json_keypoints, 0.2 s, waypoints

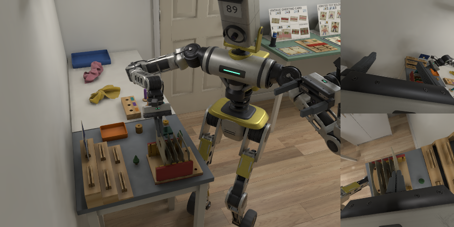R 420 -157 195, 33 38 -87, 76 -65 0, 1. L 407 299 500, 76 -61 -23, -62 -78 1, 110. Base. Camera 1175 406 919, -69 -47 -55, -56 83 0
{"right": {"points": [381.2, -202.0, 299.2, 412.5, -150.0, 195.1, 428.2, -163.5, 195.2]}, "left": {"points": [316.2, 371.4, 527.5, 366.9, 247.7, 500.1, 447.9, 349.4, 499.0]}, "base": [0.0, 0.0, 0.000]}

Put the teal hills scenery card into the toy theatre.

{"right": {"points": [381.0, -202.2, 285.7, 412.7, -150.4, 181.7, 427.9, -163.4, 181.8]}}
